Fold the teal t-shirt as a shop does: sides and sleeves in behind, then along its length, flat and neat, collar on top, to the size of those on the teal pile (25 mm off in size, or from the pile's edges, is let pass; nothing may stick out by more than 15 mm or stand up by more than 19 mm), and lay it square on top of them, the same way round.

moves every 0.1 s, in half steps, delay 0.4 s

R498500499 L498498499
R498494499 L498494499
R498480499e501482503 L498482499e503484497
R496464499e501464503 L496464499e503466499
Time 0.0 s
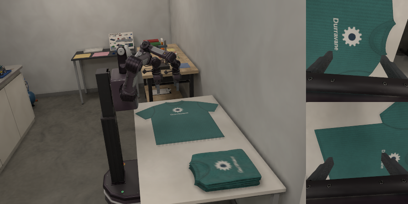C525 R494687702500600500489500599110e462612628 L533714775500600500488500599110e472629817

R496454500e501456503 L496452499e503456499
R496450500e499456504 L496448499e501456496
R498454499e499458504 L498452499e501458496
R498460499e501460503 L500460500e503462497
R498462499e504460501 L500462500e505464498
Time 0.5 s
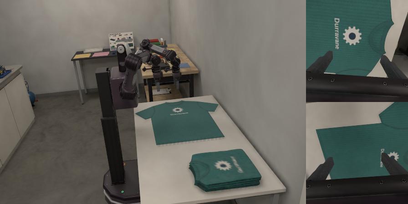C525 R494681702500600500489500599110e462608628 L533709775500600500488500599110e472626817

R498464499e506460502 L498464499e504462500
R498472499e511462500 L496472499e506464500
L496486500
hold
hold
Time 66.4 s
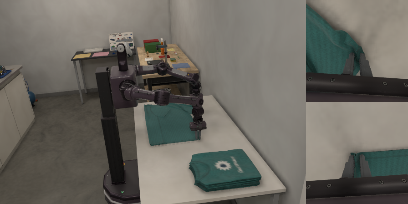C525 R562764649500600500401500488012e501665617 L575764775500600500599500511012e504671786

hold
hold
R497504501500500500497 L495502502500500500497
hold
L496504500500500500504
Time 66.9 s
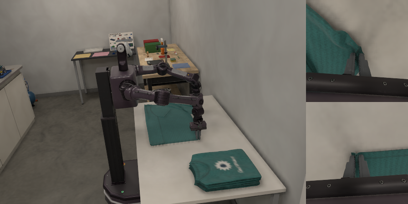C525 R562764649500600500401500488008e501665617 L576764775500600500599500511008e504671786

hold
hold
R498506499500500500503
R498506499500500500495 L493502502500500500495
R497504501 L495504502
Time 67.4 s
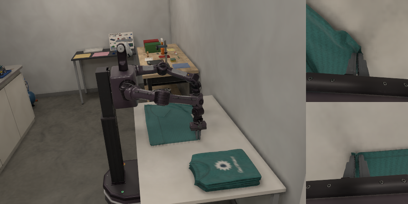C525 R562764649500600500401500488007e501665617 L576764775500600500599500511003e504671786

L496504500
L496504500
hold
hold
hold
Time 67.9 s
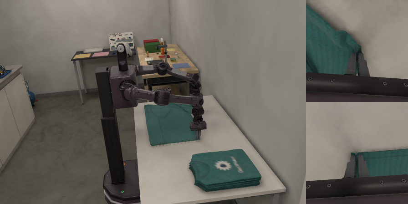C525 R562764649500600500401500488005e501665617 L576764775500600500599500511003e504671787

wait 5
R498500499 L496494505
R496494499 L494482509499500502500
R496488499500502500500 L495472513499498502500
R494482498 L491466516
R494478500 L490462515
R494478500501500496500 L488460515500500496500
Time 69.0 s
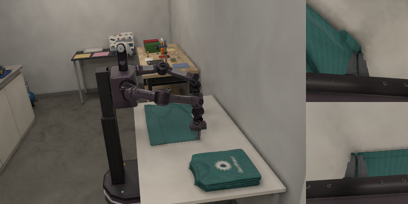C525 R562764649500600500401500488003e501665617 L576763775500600500599500511002e504671787

R494478500500500496500 L486462514
R492478499500500496500 L485464516500500496500
R492480499500500496500 L485464511500500494500
R491482501500502494500 L483464510
R491484501500502494500 L482464508501500496500
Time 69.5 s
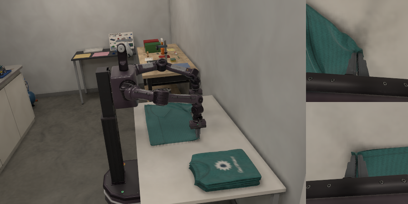C525 R561760648502600501401502489003e499663615 L575754779502600500599499512002e503665793

R491486501502500494500 L479466505500500494500
R489486500502500494500 L478466502500500494500
R489486500500500494500 L475466503500500494500
R489488500500500494500 L476466501500500494500
R489490500500500494500 L476468501500500494500e483478521
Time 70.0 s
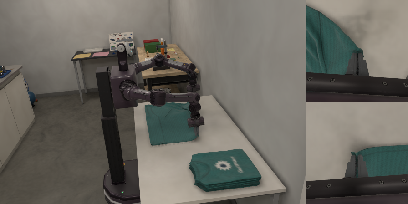C525 R559755648507600501401507489003e495662611 L571744781506600501599494511002e498657803

R489490500500500494500 L477466499500500494500
R489488500501500492500 L474468500500498494500
R487488499501500492500 L474470500500498494500e480480518
R489488500500500494500 L472470500500500494500e480472513
R489492500500500494500 L468474498502502494500e479476515
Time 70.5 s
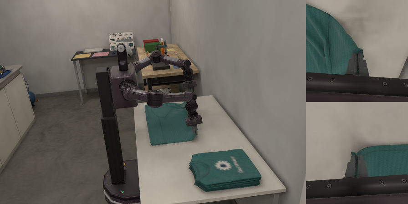C525 R557752648512599502401512489003e490661606 L566736781512599501599488511002e492651813

R489494500500500494500 L466478499500500494500
R489494500500500494500 L465480497500500494500
R491494501500500494500 L464482499500500494500
R491494501500500494500 L464482499500500496500
R489494500500500494500 L465482497500500496500e478482511
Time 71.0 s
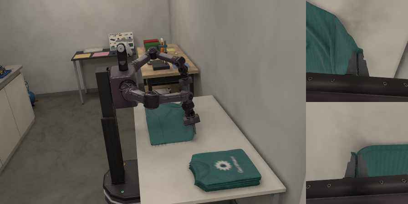C525 R554750647519598503402519489003e485662602 L558727781518598502598481511002e485645820

R489494500500502494500 L463482496502500494500e477476508
R489494500500500494500 L462480498502500494500e477480510
R489494500500500494500 L465482497500500494500
R492494499500500494500 L467484497500500496500
R491496501500500494500 L470486499500500496500
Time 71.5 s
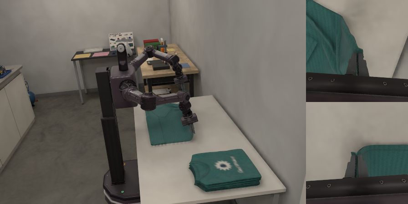C525 R552748647524597503404524489003e481663600 L548723780524597502596476511002e478642826

R493496502 L475486499501500496500
R494496500501500498500 L478488500501500496500
R494496500501500498500 L483490500
L489496500
hold
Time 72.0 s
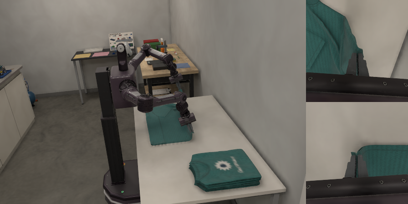C525 R550747647529596503405529489003e476664597 L540718779529596503595471511002e471639830

L497500501
hold
hold
hold
hold
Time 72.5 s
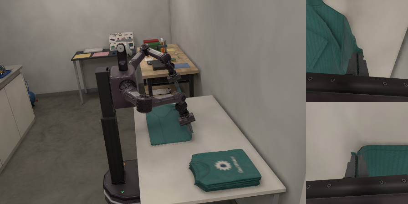C525 R549747647530595504405530489003e475664596 L537717778530595504595470511002e469639831

hold
L500498500
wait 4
R500498500 L499500502 B499500500
R504498501 L501500503 B498500500
R506498502 L506498502 B496500500
R510498502 L507498503 B494500500
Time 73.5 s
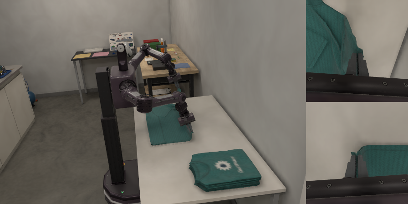C525 R549747647530595504405530489003e475664596 L538717778530595504595470511002e470639831

R512498503 L512498503 B493500500
R514498503 L514498503 B491500500
R518498503 L518498503 B489500500
R520496504 L520498504 B488500500
R523496503 L522498504 B488500500
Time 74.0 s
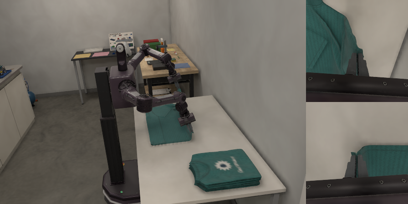C525 R550747647530595504405530489003e475664597 L538717778530595504595470511002e469639830

R525498503e526490517 L524500505 B487500500
R526498504e524488516 L528500505 B485500500
R528496505 L528498505 B485500500
R528496505499500497500 L526496506 B484500500
R528498505 L528498505e515496484 B484500500
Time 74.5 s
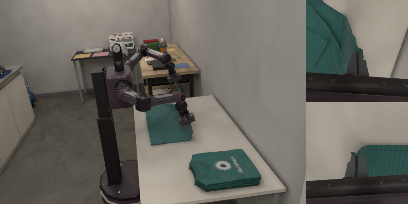C525 R549747647530595504405530489003e473663599 L537717778530595503595470511002e466639828

R528498505 L528500505499500497500 B484500499
R531498504 L528498505 B484500499
R530498506 L528498505 B484500500
R526498504 L528498505 B485500500
R525498503 L526498506 B485500500
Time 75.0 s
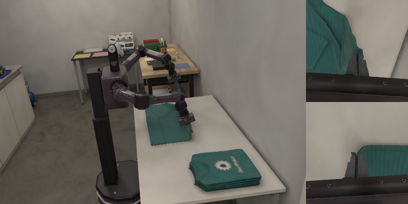C525 R549747647530595503405530489003e471661602 L537717778530595503595470511002e461638823

R525498503 L525498503 B486500500
R523498503 L522498504 B487500500
R522498504 L520498504 B488500500
R520498504 L518500503 B489500500
R516496504 L516498504 B491500500
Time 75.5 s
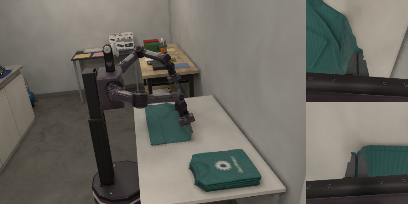C525 R549747647530595503405530489003e468661605 L537717778530595503595470511002e456639819

R512496503 L512498503 B492500500
R510498502 L509498504 B494500500
R506498500 L506498502 B495500500
R504498501 L504498501
hold
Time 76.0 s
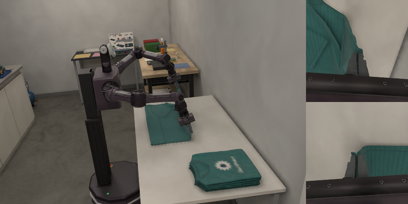C525 R549747647530595503405531489003e465661608 L537717778530595503595470511002e453639815

hold
hold
hold
hold
hold
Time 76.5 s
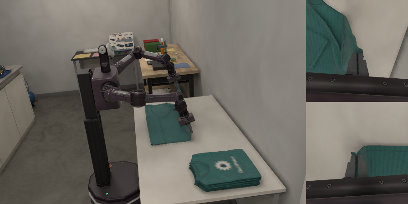C525 R549747646530595503405531489003e465661610 L537717778530595503595469511002e452640813

R497498501
L497500501
hold
R496498500501500498500 L489500500501500498500
R491498501500500496500 L481502499500500496500
R489496500500500494500 L474502500500500494500
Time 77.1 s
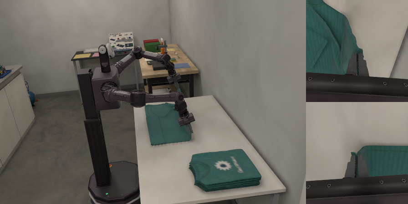C525 R549747646530595503405531489003e465661609 L537717778530595503595469511002e452640813

R487496499501500492500 L470504501501500492500
R487498499502500490500 L468506500501500492500
R487500499502500490500 L467508497501500492500
R488500502501500492500 L467508497501500492500
R488500502501500492500 L468510498501500492500
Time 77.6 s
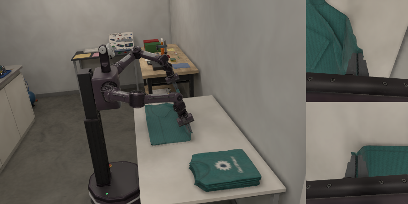C525 R548747646533594504406534489003e463661608 L533718778534594503594466511002e450640816

R487500499501500492500 L470514499501500492500
R487502499500500494500 L470518499500500494500
R489504500500500494500 L471520497500500494500
R489506500500500494500 L473522498500500494500
R489506500500500494500 L473524498502500494500e495506507
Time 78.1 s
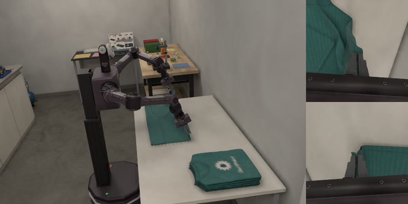C525 R545747646541591505409541490003e458663603 L525720777541591505591459510002e444642823

R489504500500500494500 L473524498502500494500e495504507
R490504498500500494500 L474522496500500494500
R487504499500500494500 L473522498500500494500
R489504500501500492500 L473522498500500494500
R489504500501500492500 L473522498500500494500
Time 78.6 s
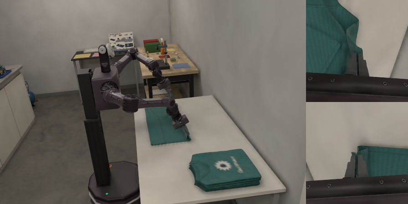C525 R542749646546589505412546490003e454664599 L518727776546589506588454510002e441644827

R489506500500500494500 L475522499500500494500
R487506499500500494500 L475522499500500494500
R489504500500500494500 L473522498500500494500
R489504500502500494500 L474522496500500494500
R489504500500500494500 L474522496500500494500
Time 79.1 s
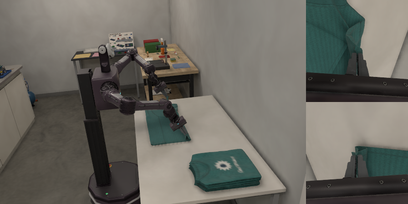C525 R540751646551586506415551490003e450666597 L511733775551586506585449510002e439647830

R490504498500500494500 L473522498
R489506500500500494500 L474522496500500494500
R489506500500500494500 L475524497500500494500
R489506500500500494500 L475524497500500494500e502528505
R489506500500500494500 L474522496500500494500e499532508
